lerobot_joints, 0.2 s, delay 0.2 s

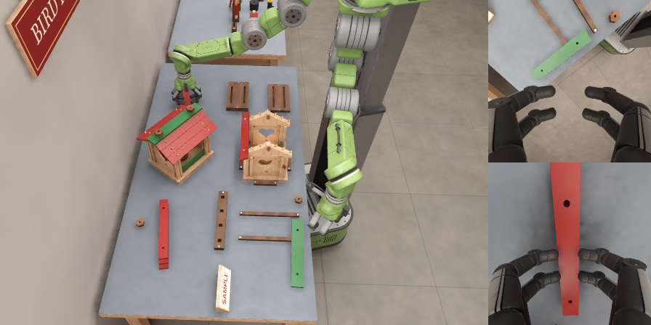R joints 10 16 26 38 152 94 -36, 551 -281 15, 0 0 -100, -100 4 0, 25, tips 18 -22 130, 18 19 129, -18 19 130, -18 -21 130. L joints 67 -27 85 46 47 -130 14, 234 558 204, 0 1 -100, -82 -57 -1, 39, tips 18 28 131, 18 -27 131, -18 -27 130, -18 27 130. Torso joints 840. Base. Camera 629 1081 1254, -16 -60 -78, -97 23 1
{"right_j1.pos": 10.1, "right_j2.pos": 15.6, "right_j3.pos": 25.6, "right_j4.pos": 37.6, "right_j5.pos": 151.8, "right_j6.pos": 94.2, "right_j7.pos": -36.2, "right_grip.pos": 20, "right_thumb_x.pos": 18.4, "right_thumb_y.pos": -21.8, "right_thumb_z.pos": 130.1, "right_index_x.pos": 18.4, "right_index_y.pos": 19.4, "right_index_z.pos": 129.4, "right_middle_x.pos": -18.4, "right_middle_y.pos": 19.5, "right_middle_z.pos": 129.6, "right_ring_x.pos": -18.4, "right_ring_y.pos": -21.4, "right_ring_z.pos": 130.0, "left_j1.pos": 67.2, "left_j2.pos": -27.4, "left_j3.pos": 85.4, "left_j4.pos": 45.8, "left_j5.pos": 47.1, "left_j6.pos": -130.0, "left_j7.pos": 14.3, "left_grip.pos": 31, "left_thumb_x.pos": 18.4, "left_thumb_y.pos": 27.7, "left_thumb_z.pos": 130.6, "left_index_x.pos": 18.4, "left_index_y.pos": -27.2, "left_index_z.pos": 130.6, "left_middle_x.pos": -18.4, "left_middle_y.pos": -27.4, "left_middle_z.pos": 130.3, "left_ring_x.pos": -18.4, "left_ring_y.pos": 27.1, "left_ring_z.pos": 130.5, "t1.pos": 839.9, "forward.pos": 0.0, "left.pos": 0.0, "turn_left.pos": 0.0}

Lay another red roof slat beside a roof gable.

{"right_j1.pos": 6.6, "right_j2.pos": 1.0, "right_j3.pos": 42.4, "right_j4.pos": 47.9, "right_j5.pos": 141.9, "right_j6.pos": 114.7, "right_j7.pos": -41.3, "right_grip.pos": 8, "right_thumb_x.pos": 18.4, "right_thumb_y.pos": -18.1, "right_thumb_z.pos": 127.6, "right_index_x.pos": 18.4, "right_index_y.pos": 11.4, "right_index_z.pos": 125.5, "right_middle_x.pos": -18.4, "right_middle_y.pos": 11.2, "right_middle_z.pos": 125.8, "right_ring_x.pos": -18.4, "right_ring_y.pos": -12.0, "right_ring_z.pos": 126.1, "left_j1.pos": 67.2, "left_j2.pos": -27.4, "left_j3.pos": 85.4, "left_j4.pos": 45.9, "left_j5.pos": 47.1, "left_j6.pos": -130.0, "left_j7.pos": 14.3, "left_grip.pos": 31, "left_thumb_x.pos": 18.4, "left_thumb_y.pos": 27.1, "left_thumb_z.pos": 130.6, "left_index_x.pos": 18.4, "left_index_y.pos": -27.5, "left_index_z.pos": 130.3, "left_middle_x.pos": -18.4, "left_middle_y.pos": -27.6, "left_middle_z.pos": 130.4, "left_ring_x.pos": -18.4, "left_ring_y.pos": 27.4, "left_ring_z.pos": 130.6, "t1.pos": 840.0, "forward.pos": 0.1, "left.pos": -0.1, "turn_left.pos": 0.0}
